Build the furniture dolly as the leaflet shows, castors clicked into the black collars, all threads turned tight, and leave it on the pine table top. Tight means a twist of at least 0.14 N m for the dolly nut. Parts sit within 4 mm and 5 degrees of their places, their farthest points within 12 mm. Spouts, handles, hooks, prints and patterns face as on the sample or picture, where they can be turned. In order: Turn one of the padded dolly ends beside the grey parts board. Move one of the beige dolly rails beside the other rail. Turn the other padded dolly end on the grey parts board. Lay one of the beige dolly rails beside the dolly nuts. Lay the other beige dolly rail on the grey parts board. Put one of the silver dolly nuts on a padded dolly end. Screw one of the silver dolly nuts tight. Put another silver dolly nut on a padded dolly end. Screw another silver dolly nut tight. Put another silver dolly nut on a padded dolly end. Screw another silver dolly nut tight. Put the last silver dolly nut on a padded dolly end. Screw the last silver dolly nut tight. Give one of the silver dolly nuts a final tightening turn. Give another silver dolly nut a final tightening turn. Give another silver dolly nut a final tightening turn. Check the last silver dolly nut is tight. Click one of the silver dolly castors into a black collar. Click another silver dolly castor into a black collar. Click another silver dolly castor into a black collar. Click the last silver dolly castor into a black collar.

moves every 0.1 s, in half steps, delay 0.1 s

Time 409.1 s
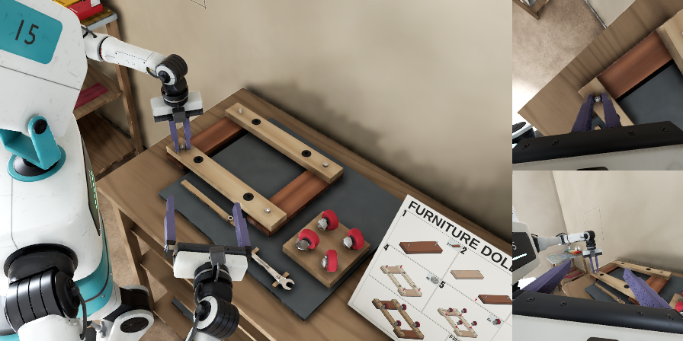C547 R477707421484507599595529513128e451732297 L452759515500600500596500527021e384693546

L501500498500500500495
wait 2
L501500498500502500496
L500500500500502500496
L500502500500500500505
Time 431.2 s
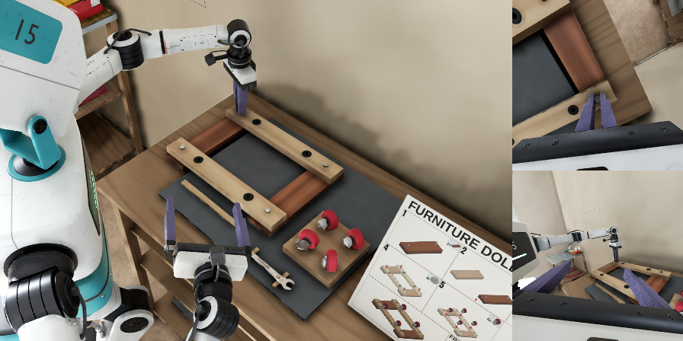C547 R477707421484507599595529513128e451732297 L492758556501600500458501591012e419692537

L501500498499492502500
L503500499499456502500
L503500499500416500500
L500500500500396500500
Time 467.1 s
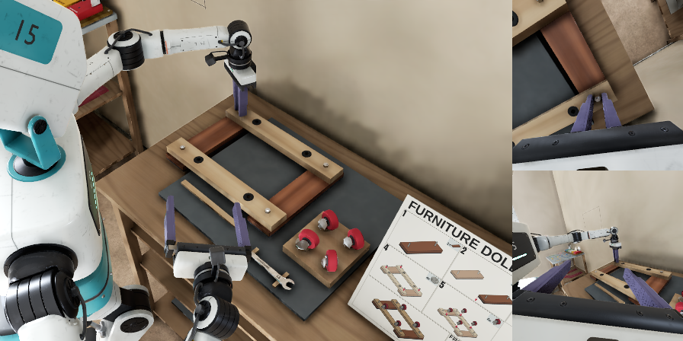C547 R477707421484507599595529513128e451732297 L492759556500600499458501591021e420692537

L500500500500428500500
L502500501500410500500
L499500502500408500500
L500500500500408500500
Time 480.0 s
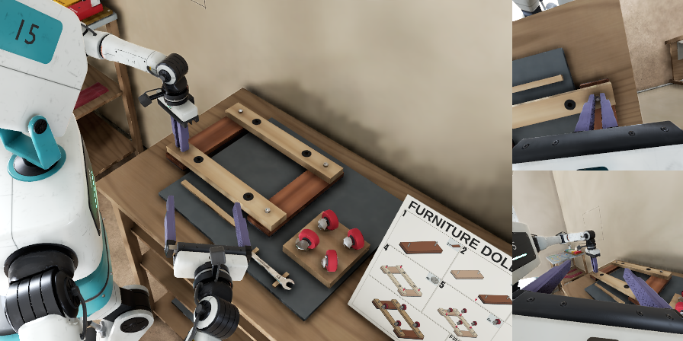C547 R477707421484507599595529513128e451732297 L452759516500600500436500577013e384691547

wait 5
L498502499500498500510
L498502499500498500509
hold
hold
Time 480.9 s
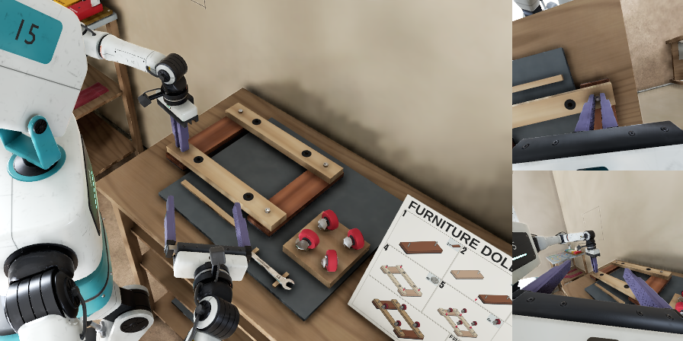C547 R477707421484507599595530513128e451732297 L452759516500600500435501576013e383691547

L500500500
hold
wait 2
L500492500
L502484501
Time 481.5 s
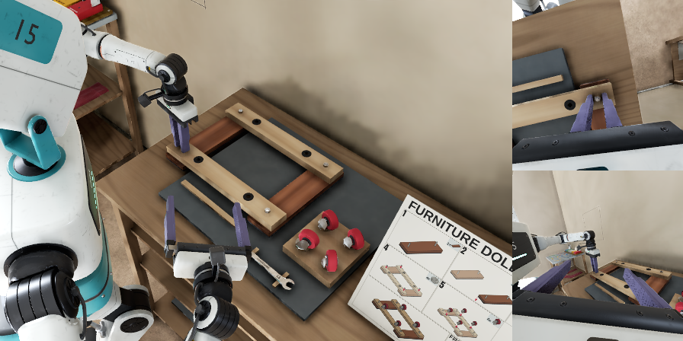C547 R477707421484507599595529513128e451732297 L452759515500600500435500576022e383691547

L505476504500498500500
L510470511500492500500
L521468522500484500500
L529472532500476500500
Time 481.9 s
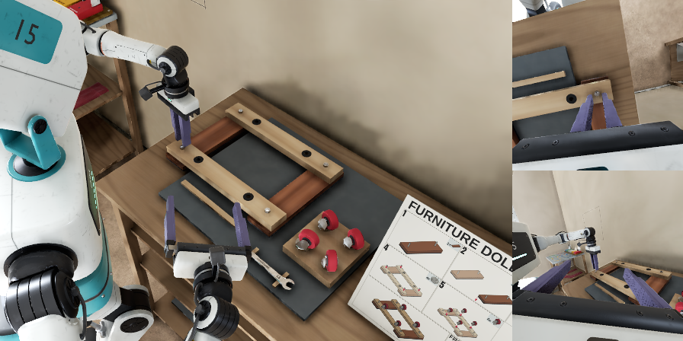C547 R477707421484507599595529513128e451732297 L453753517500600500432500573022e384690547

L537480540500470500500
L544488545500466500500
L546494550502464501500
L546496550502464501500
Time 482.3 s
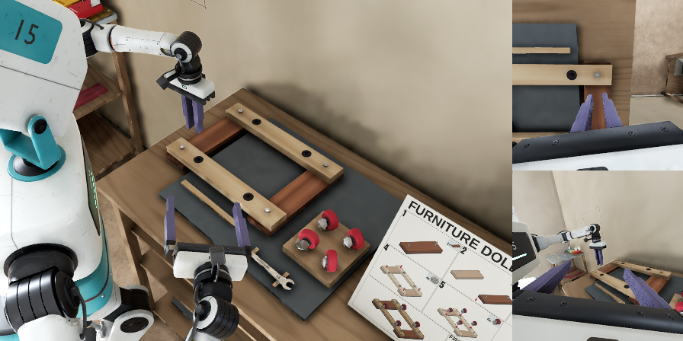C547 R477707421484507599595529513128e451732297 L462749526500600499417500556022e389689546

L546496549500464500500
L546496549501464498500
L546498550503464499500
L546498550503464499500
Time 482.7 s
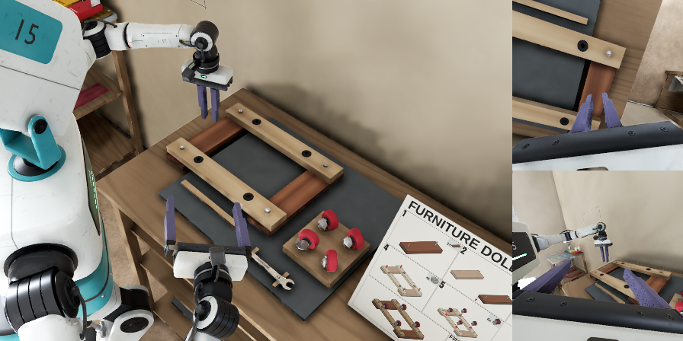C547 R477707421484507599595529513128e451732297 L472748537500600499405500531022e397689545

L546498550501462498500
L546500550501462498500
L546502549502464501500
L545502548502466501500
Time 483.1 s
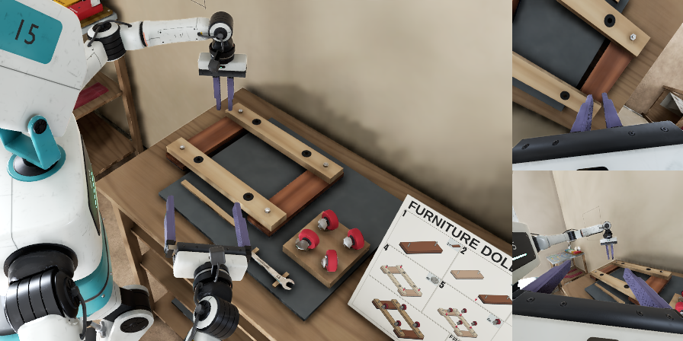C547 R477707421484507599595529513128e451732297 L482748548500600499400500503022e407689543

L540502544501468498500
L533502539501474498500
L526502526503482499500
L515502515503488499500
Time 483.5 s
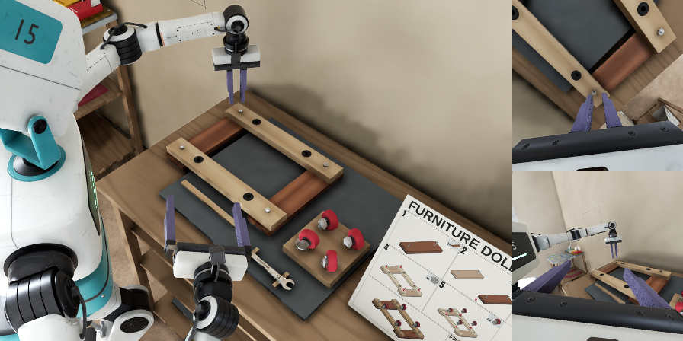C547 R477707421484507599595529513128e451732297 L490748557499600499402499481022e418689538

L508502508
hold
hold
hold
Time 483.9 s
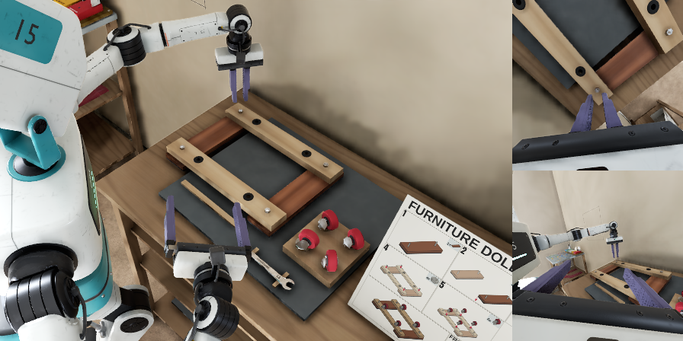C547 R477707421484507599595529513128e451732297 L492749558500600500403500477022e421689536

hold
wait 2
L500502500500494500500
L501506498500488500500
L502510496500478500500
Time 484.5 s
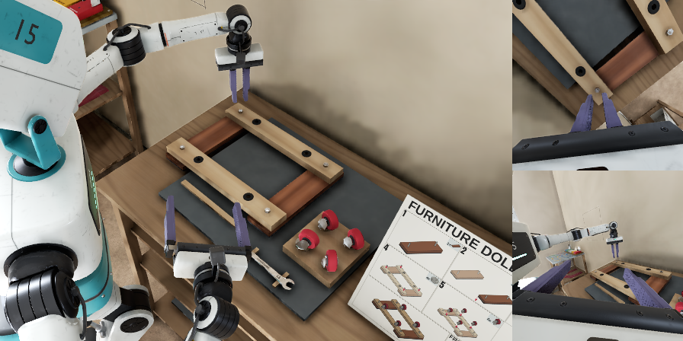C547 R477707421484507599595529513128e451732297 L492749558500600500403500475022e420689536

L501514494500470500500
L501518494500466500500
L501518494500466500500
L502518494500468500500
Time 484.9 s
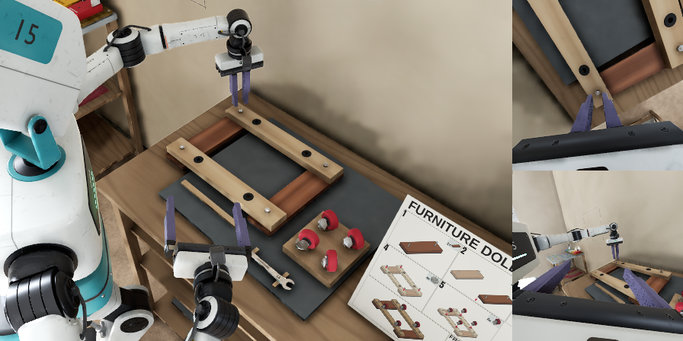C547 R477707421484507599595529513128e451732297 L492752557500600500410500456022e420690537

L502520494500470500500
L502522496500478500500e497500501
L499520497500488500500e499498502
L500514500e496502500
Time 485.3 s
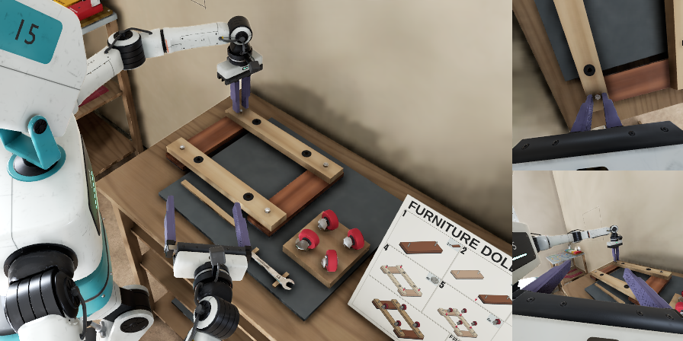C547 R477707421484507599595530513128e451732297 L492756556500600500422500438022e420691537

L500512500e498510499
Le500504500
hold
hold
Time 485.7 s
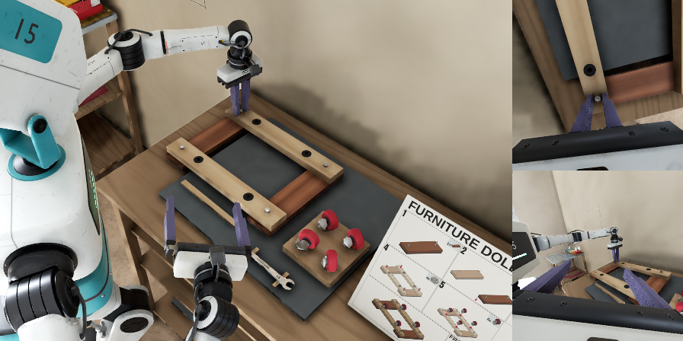C547 R477707421484507599595529513128e451732297 L492759556500600500423500436022e420692537

L500498500500500500494
hold
L500500500500500500494
hold
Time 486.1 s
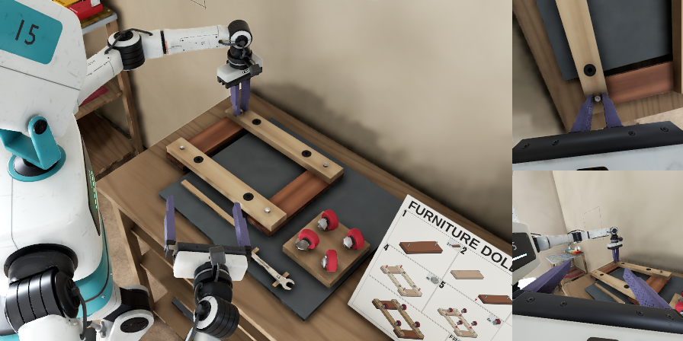C547 R477707421484507599595529513128e451732297 L492759556500600500423500436016e420692537

L500500500500500500494
hold
L500500500500500500496
hold
L500500500500500500496
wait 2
L500500500500534500500
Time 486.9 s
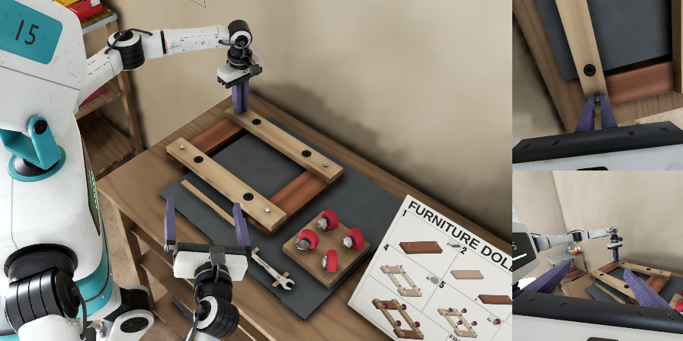C547 R477707421484507599595530513128e451732297 L492759556500600500423500436012e420692537

L500500500500570500500
L500500500500582500500
L500500500500578500500
L500500500500548500500
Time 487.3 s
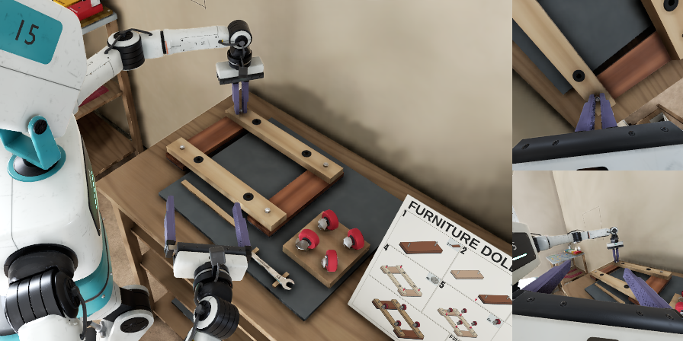C547 R477707421484507599595530513128e451732297 L492759556500600500402500479012e420692537

L500500500500518500500
hold
hold
L500500500500534500500
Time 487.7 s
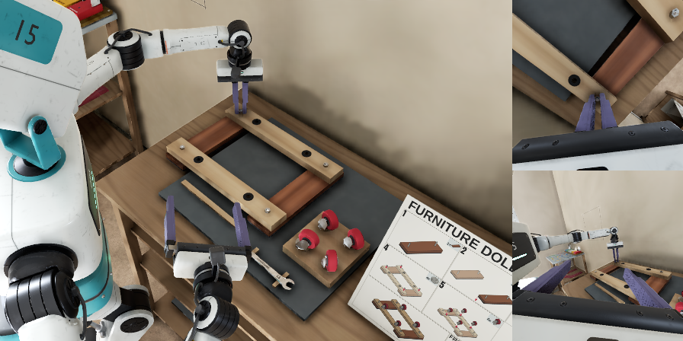C547 R477707421484507599595529513128e451732297 L492759556500600500400500494012e420692537

L500500500500570500500
L500500500500584500500
L500500500500580500500
L500500500499552502504
